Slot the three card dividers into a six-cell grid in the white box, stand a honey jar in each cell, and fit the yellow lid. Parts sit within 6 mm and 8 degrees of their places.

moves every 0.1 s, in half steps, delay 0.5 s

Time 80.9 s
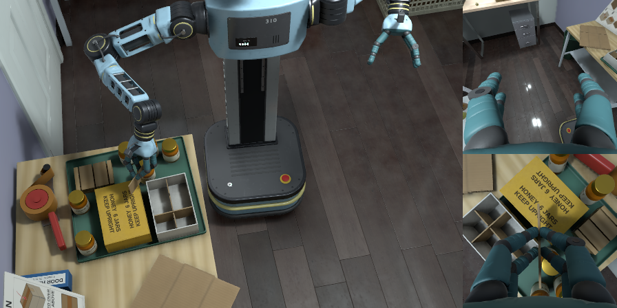C557 R417906500478589461413500549000t519492630i519506631m481507631r481493630e386862586 L608841554490557418401504515112t519566631i519434631m481434631r481566631e616851663

R547500484500548500500e547496430
R545500485500548500500e547492434
R545500485500548500500e549490436
R543500485500546500500e546482442
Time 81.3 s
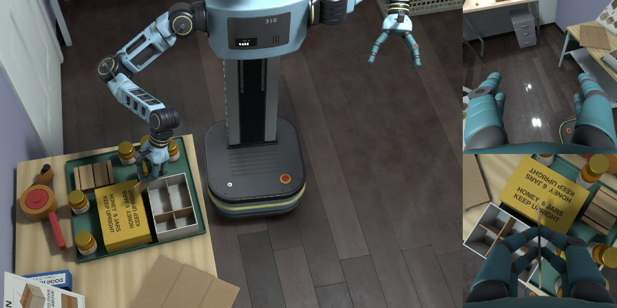C557 R425906497468589469429499571000t519492630i519506631m481507631r481493630e395873573 L608841553490557419401504515112t519566631i519434631m481434631r481566631e616850663

R535500487500538500500e536476451
R525498492498528502500e523474464
R514498497498518502500e512482479
hold
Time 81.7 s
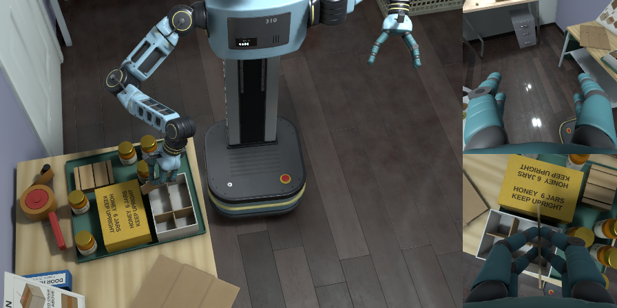C557 R433907494460590480451498587000t519492630i519506631m481507631r481493630e403873562 L608841553490557418401504515112t519566631i519434631m481434631r481566631e616850663

hold
R500500500500500498500
hold
hold
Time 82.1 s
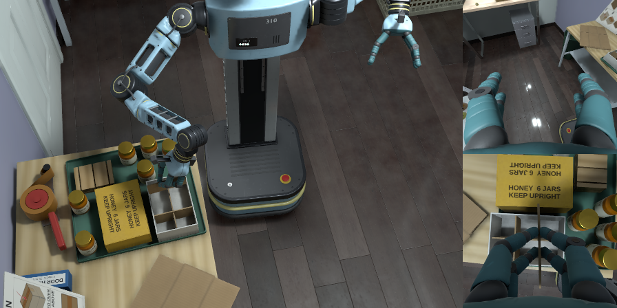C557 R438907492456589488471498596000t519492630i519506631m481507631r481493630e409870553 L608841553490557419401504515112t519566631i519434631m481434631r481566631e616851663

R496510504
R494528504498504498500e490496507
R494542504496504498500e488492507
R494548504496504498500e488488505
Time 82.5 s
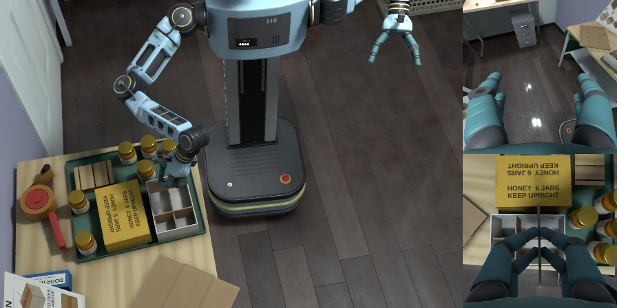C557 R439907492456589489473498596000t519492630i519506631m481507631r481493630e410869552 L608841553490557418401504515112t519566631i519434631m481434631r481566631e616851663

R496546504e492492503
R498544504
R498542502
R498540502
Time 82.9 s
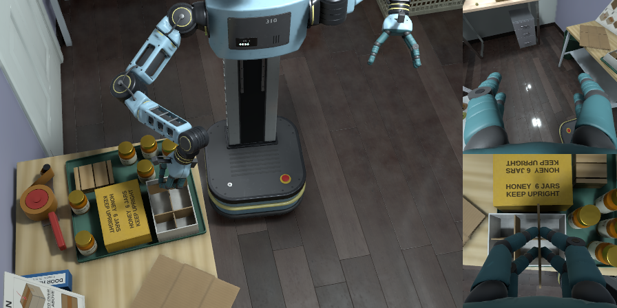C557 R438909492456589489474499597000t519492630i519506631m481507631r481493630e410869552 L608841553490557419401504515112t519566631i519434631m481434631r481566631e616851663

R500542502
R498544502
R498542502
R498536502i500486493m500486493r500515492
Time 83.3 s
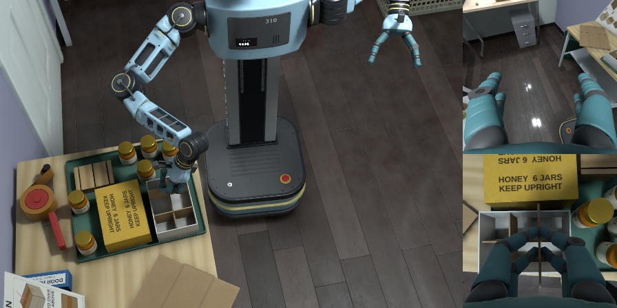C557 R438917492456589489475500597000t519492630i519506631m481507631r481493630e408868553 L608841553490557418401504515112t519566631i519434631m481434631r481566631e616851663

R498532502
R498528502
R498522502
hold
